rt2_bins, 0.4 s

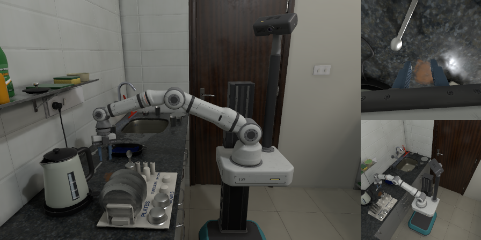R 94 -722 911, 17 2 -99, -53 84 -7, 36. Base. Camera 1129 -305 1419, -96 -3 -29, -3 100 -2

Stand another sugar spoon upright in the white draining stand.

0 122 95 126 94 196 134 172 128 128 128
